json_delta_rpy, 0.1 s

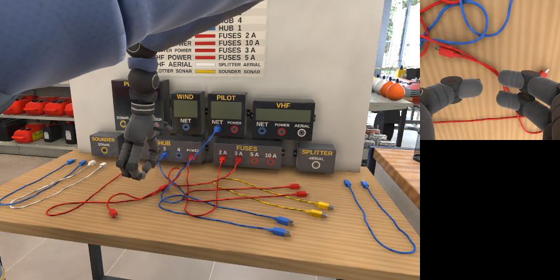R 614 -138 83, 2 10 -99, -99 12 -1, 18, tips 0 -21 159, 15 19 160, -15 19 160. Base. Camera -103 -538 413, 93 26 -28, 27 -96 0

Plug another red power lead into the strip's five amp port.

{"arm": {"position": {"x": 5.1, "y": -1.5, "z": 0.7}, "rotation": {"roll": -0.2, "pitch": 0.0, "yaw": -9.4}, "grip": 0.11}}
